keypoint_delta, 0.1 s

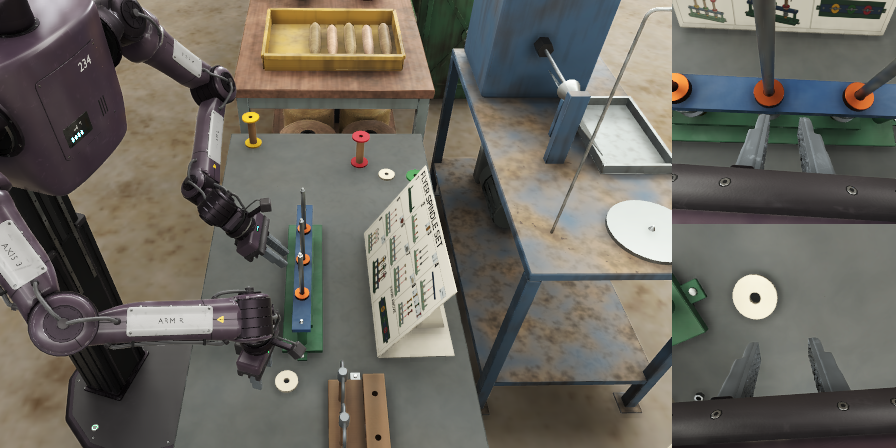R -137 1053 582, 0 100 0, -28 0 -96, 45. L -111 998 859, 65 76 -2, -3 0 -100, 26. Base. Camera 1124, 1 72 70, 100 -2 0

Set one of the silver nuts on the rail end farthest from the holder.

R500500500500500500500500500 L497507474477520508472520508 B500500500
